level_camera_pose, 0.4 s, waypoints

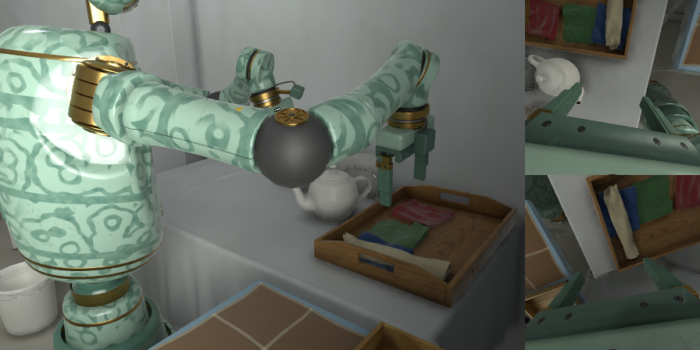R 243 267 718, 6 99 15, 73 -15 66, 105. L 39 263 946, 28 96 -4, -71 17 -68, 104. Base. Camera 495, -1 31 95, 100 5 0
R561567429506599515573485566105 L510566486528596496429517432104 B500500500

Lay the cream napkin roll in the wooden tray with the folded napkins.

R559564428505599515575486565110 L506563488525597496427516433110
